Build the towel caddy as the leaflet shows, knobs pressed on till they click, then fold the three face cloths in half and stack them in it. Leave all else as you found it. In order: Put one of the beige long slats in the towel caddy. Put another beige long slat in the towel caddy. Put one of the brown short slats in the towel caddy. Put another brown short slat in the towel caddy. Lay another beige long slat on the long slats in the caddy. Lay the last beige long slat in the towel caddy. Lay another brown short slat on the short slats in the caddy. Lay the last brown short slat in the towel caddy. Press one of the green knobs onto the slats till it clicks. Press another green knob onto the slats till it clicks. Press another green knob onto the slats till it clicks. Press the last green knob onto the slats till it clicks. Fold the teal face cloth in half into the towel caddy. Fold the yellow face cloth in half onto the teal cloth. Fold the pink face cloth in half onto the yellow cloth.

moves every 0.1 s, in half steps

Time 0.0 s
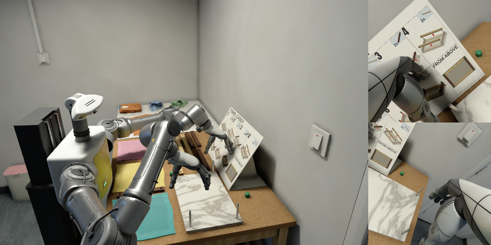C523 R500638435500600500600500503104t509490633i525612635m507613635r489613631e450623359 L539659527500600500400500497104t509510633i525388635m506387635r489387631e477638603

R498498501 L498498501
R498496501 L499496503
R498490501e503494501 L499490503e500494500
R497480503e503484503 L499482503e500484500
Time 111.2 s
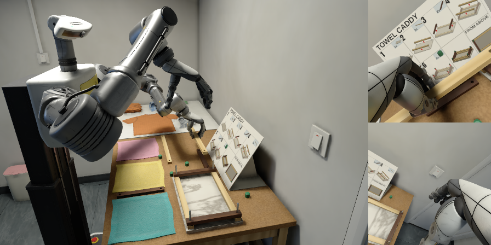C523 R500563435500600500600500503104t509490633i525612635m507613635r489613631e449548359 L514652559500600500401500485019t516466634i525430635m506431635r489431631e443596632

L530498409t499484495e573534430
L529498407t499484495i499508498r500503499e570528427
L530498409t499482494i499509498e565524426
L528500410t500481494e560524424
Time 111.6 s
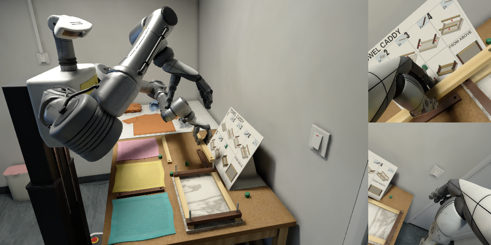C523 R500563435500600500600500503104t509490633i525612635m507613635r489613631e449547359 L520653540500600500401500485019t516466634i524430635m506431635r489432631e457602618

L528498410t499481494i499510497e557520421
L528498410t499482494i499509497e552516418
L528498412497502499500t499483495e547512418
L528498412t499484495e545510416
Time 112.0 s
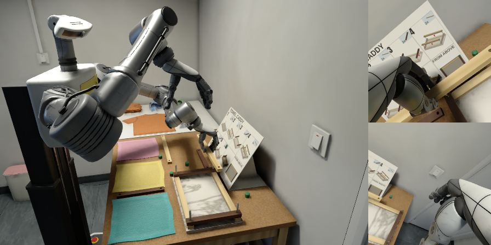C523 R500563435500600500600500503104t509490633i525612635m507613635r489613631e449547359 L527653521500600499401500486019t516466634i524431635m506431635r489432631e468605601

L528498412t499484495i500508498e542506413
L528498412t499484495e538504410
L527498414t499483495e533500412
L525498421t499484495e527500419
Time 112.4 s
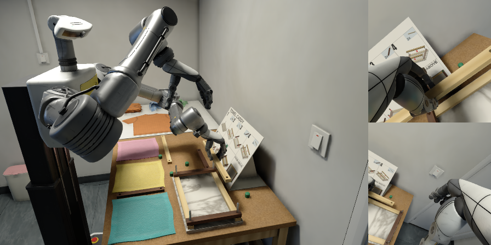C523 R500563435500600500600500503104t509490633i525612635m507613635r489613631e449547359 L532653504500600499401500486019t516466634i525431635m507431635r489432631e476606583

L522496431t499484495m500504498e521498427
L517498441t498485496e516498437
L514500450t498485496i499507498e511498447
L513504459t498485496e509498454
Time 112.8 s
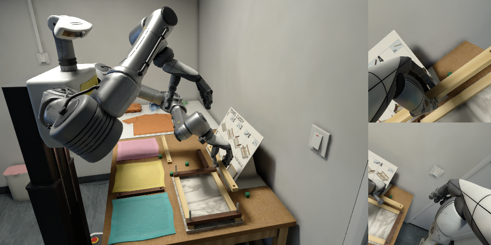C523 R500563435500600500600500503104t509490633i525612635m507613635r489613631e449547359 L537653489500600499401500486020t516466634i525431635m507431635r489432631e480606570

L510508467t498485495
L508516474t498486495m500504499
L506520481t498486496
L502526487t498486496
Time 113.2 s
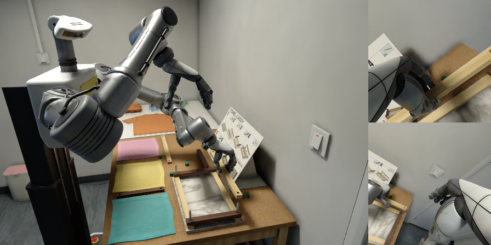C523 R500563435500600500600500503104t509490633i525612635m507613635r489613631e450548359 L540657482500600499401500486020t516466634i525431635m507431635r489432631e480607563

L500526494t498484495i499508498
L497520499t498484495
L497510503t498485496i499507498
Lt498485496
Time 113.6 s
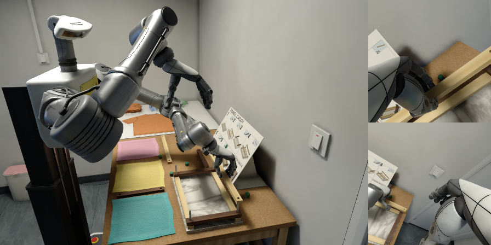C523 R500563435500600500600500503104t509490633i525612635m507613635r489613631e450548359 L540661481500600499401500486020t516466634i525431635m507431635r489432631e479609561

L499498503t498486496
Lt498486496
L498498501t498488496i500506498m499503499r500502499
Lt498489496i500505498
L499502503t497489497
